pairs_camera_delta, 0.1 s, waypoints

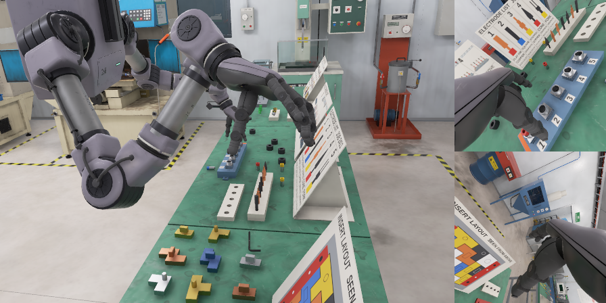R 64 -14 549, 6 97 -23, 94 -13 -33, 96, tips 15 -12 123, 26 105 124, 5 106 125, -16 106 122, -40 102 103. L 43 -71 1668, 6 93 37, -81 -17 57, 63, tips 16 6 125, 26 -102 126, 5 -43 73, -11 -40 65, -27 -38 58. Base. Camera 666, -6 -92 -38

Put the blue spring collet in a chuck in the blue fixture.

R: position x=+0 y=+0 z=+0 rotation rx=+0.5 ry=-0.2 rz=+0.0 | L: position x=+0 y=-4 z=-2 rotation rx=-0.5 ry=-2.6 rz=-1.4 grip=-4 thumb thumb_x=+0 thumb_y=-4 thumb_z=-1 index index_x=+0 index_y=+5 index_z=+0 middle middle_x=+0 middle_y=+0 middle_z=+1 ring ring_x=+0 ring_y=+0 ring_z=+0 little little_x=+0 little_y=+0 little_z=+2 | base forward=+0 left=-1 turn_left=+0.0
